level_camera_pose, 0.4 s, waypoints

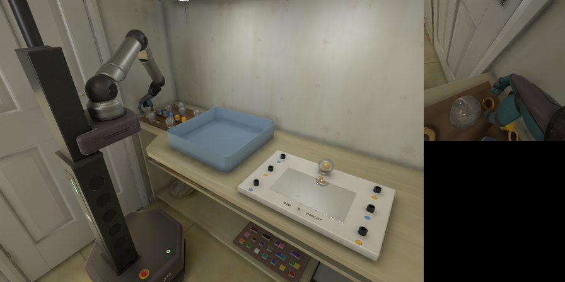R -466 562 1421, 0 100 0, -99 0 13, 45, tips 15 17 124, 24 77 125, 6 77 125, -10 40 66, -21 39 60. Base. Camera 606, -3 49 87, 100 5 0
R383640605500600500401500513045t500500500i500500500m500500500r500500500l500500500 B500500500

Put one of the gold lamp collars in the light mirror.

R383646606501600500401501513046
